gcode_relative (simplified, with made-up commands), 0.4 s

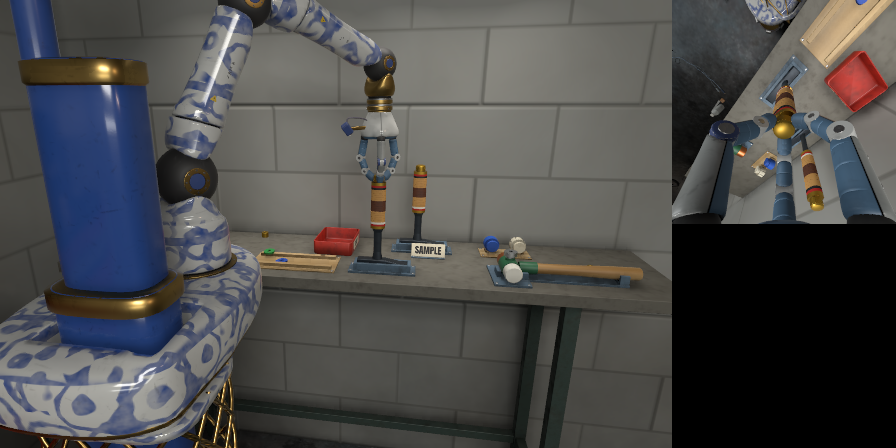R 367 -332 245, 1 -1 -100, 98 18 0, 20, tips 0 -18 146, 16 9 146, -15 9 146. Base. Camera -684 -406 431, 95 16 -28, 17 -99 -1

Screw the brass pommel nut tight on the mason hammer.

G91 G1 X0.2 Y0.8 Z-0.1 A0.5 B-0.2 C-45.8 S5.3
